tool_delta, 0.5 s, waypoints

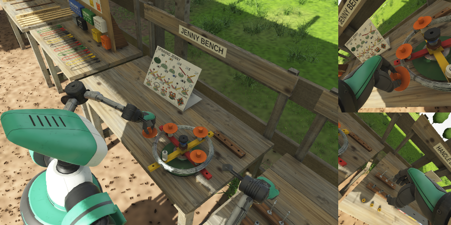R 302 797 435, 1 100 0, 74 -1 67, 50, tips 15 14 124, 21 79 126, 3 79 126, -13 80 122, -28 82 109. L -98 918 880, 1 100 2, -61 2 -79, 10, tips 16 -28 124, 16 -60 125, 6 -45 63, -10 -43 56, -22 -42 51. Base. Camera 1081, 0 67 74, 100 0 0

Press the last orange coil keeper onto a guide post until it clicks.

R500500500t500500500i500500500m500500500r500500500l500500500 L611541465500499501490t501479494i503520492m500500500r500500500l501501501 B500500500
